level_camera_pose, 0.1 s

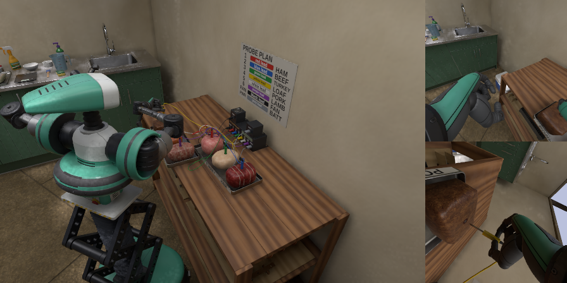R -303 742 1417, 86 33 39, -45 13 88, 1, tips 20 35 106, 19 56 108, 6 46 61, -10 44 55, -22 43 50. L -614 633 1404, 57 81 14, 29 -4 -96, 12, tips 17 -28 107, 17 -66 107, 7 -44 74, -10 -40 66, -21 -39 59. Base. Camera 905, 0 57 82, 100 0 0
R424685604586533539455513588001t500500500i500500500m500500500r500500500l500500500 L346658601557581514529496404012t500500500i500500500m500500500r500500500l500500500 B500500500

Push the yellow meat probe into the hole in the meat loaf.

R425686605586533539455513588000t500510495i502490494r500500501l501500501 Lt500501500
